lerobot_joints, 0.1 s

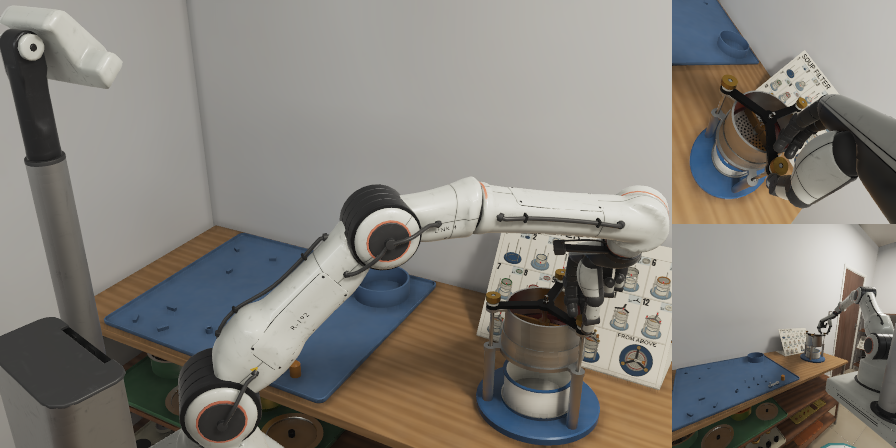R joints 33 39 62 12 87 -111, 697 -258 273, -1 0 -100, 73 69 -1, 35, tips 22 38 177, 33 95 178, 9 95 178, -14 57 94, -30 56 84. Torso joints 519. Base. Camera -442 -795 1036, 63 65 -42, 71 -71 -4
{"j1.pos": 33.2, "j2.pos": 39.3, "j3.pos": 62.1, "j4.pos": 11.9, "j5.pos": 87.0, "j6.pos": -111.3, "grip.pos": 26, "thumb_x.pos": 21.7, "thumb_y.pos": 38.5, "thumb_z.pos": 176.6, "index_x.pos": 33.5, "index_y.pos": 94.6, "index_z.pos": 177.8, "middle_x.pos": 8.9, "middle_y.pos": 94.9, "middle_z.pos": 177.6, "ring_x.pos": -14.0, "ring_y.pos": 57.2, "ring_z.pos": 93.7, "little_x.pos": -30.0, "little_y.pos": 55.7, "little_z.pos": 84.4, "t1.pos": 518.7, "forward.pos": 0.0, "left.pos": 0.0, "turn_left.pos": 0.0}

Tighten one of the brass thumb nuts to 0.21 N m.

{"j1.pos": 33.2, "j2.pos": 39.3, "j3.pos": 62.1, "j4.pos": 11.9, "j5.pos": 87.0, "j6.pos": -111.3, "grip.pos": 23, "thumb_x.pos": 21.7, "thumb_y.pos": 37.5, "thumb_z.pos": 176.6, "index_x.pos": 33.5, "index_y.pos": 90.6, "index_z.pos": 177.8, "middle_x.pos": 8.8, "middle_y.pos": 90.9, "middle_z.pos": 177.6, "ring_x.pos": -14.2, "ring_y.pos": 58.1, "ring_z.pos": 93.0, "little_x.pos": -29.4, "little_y.pos": 55.7, "little_z.pos": 83.8, "t1.pos": 518.7, "forward.pos": 0.0, "left.pos": -0.1, "turn_left.pos": 0.0}
